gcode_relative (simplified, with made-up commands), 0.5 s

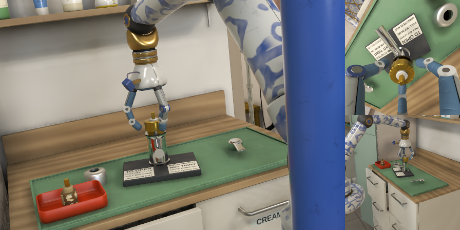R 594 8 1011, 0 0 -100, 100 10 0, 60, tips 0 -38 146, 33 19 147, -33 19 146. Base. Camera -303 412 1278, 86 -44 -25, -48 -87 -12

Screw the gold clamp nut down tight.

G91 G1 X0.1 Y-0.4 Z0.4 A-0.3 B0.1 C60.0 S60.2
